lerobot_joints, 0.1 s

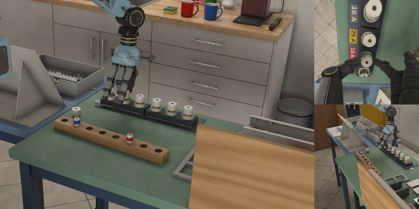R joints -28 82 -45 67 57 57 145, 856 63 79, -7 -1 -100, -98 -18 7, 39, tips 0 -32 176, 30 108 169, 0 30 178, -30 111 168. Torso joints 788. Camera -410 -792 742, 79 45 -43, 51 -86 5
{"j1.pos": -27.5, "j2.pos": 82.5, "j3.pos": -44.8, "j4.pos": 67.1, "j5.pos": 57.4, "j6.pos": 56.7, "j7.pos": 145.1, "grip.pos": 25, "thumb_x.pos": 0.0, "thumb_y.pos": -31.6, "thumb_z.pos": 175.5, "index_x.pos": 30.3, "index_y.pos": 108.5, "index_z.pos": 169.5, "middle_x.pos": 0.0, "middle_y.pos": 30.4, "middle_z.pos": 178.4, "ring_x.pos": -30.3, "ring_y.pos": 110.8, "ring_z.pos": 168.4, "t1.pos": 788.3}

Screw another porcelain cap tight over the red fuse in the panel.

{"j1.pos": -25.9, "j2.pos": 79.6, "j3.pos": -39.5, "j4.pos": 68.1, "j5.pos": 50.0, "j6.pos": 53.0, "j7.pos": 128.2, "grip.pos": 26, "thumb_x.pos": 0.0, "thumb_y.pos": -32.2, "thumb_z.pos": 175.4, "index_x.pos": 30.3, "index_y.pos": 121.8, "index_z.pos": 159.7, "middle_x.pos": 0.0, "middle_y.pos": 30.6, "middle_z.pos": 178.4, "ring_x.pos": -30.3, "ring_y.pos": 119.5, "ring_z.pos": 161.4, "t1.pos": 787.4}
